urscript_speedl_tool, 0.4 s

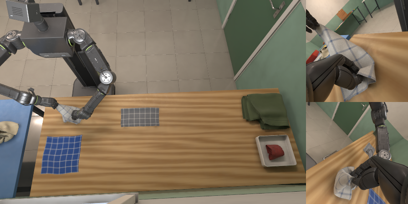R -691 1271 506, 0 100 0, 99 0 13, 0, tips 13 39 103, 17 47 105, 3 47 104, -11 42 102, -23 45 92. L -566 1426 474, -7 100 1, 97 7 -25, 1, tips 13 -36 102, 18 -49 104, 3 -50 104, -10 -47 102, -23 -49 92. Base. Camera 2217, 0 92 38, 100 0 0

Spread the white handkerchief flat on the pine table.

speedl(in_tool([0.000, 0.000, 0.000, 0.00, 0.00, 0.00]), a=5) # right
rq_move(255) # right
set_thumb([0.000, 0.000, 0.000]) # right
set_index([0.000, 0.000, 0.000]) # right
set_middle([0.000, 0.000, 0.000]) # right
set_ring([0.000, 0.000, 0.000]) # right
set_little([0.000, 0.000, 0.000]) # right
speedl(in_tool([0.000, 0.000, 0.000, 0.00, 0.00, 0.00]), a=5) # left
rq_move(234) # left
set_thumb([-0.001, 0.011, 0.002]) # left
set_index([0.000, -0.002, -0.001]) # left
set_middle([0.000, -0.003, 0.001]) # left
set_ring([0.000, 0.002, 0.000]) # left
set_little([0.000, 0.004, 0.000]) # left
set_base([0.000, 0.000, 0.000])
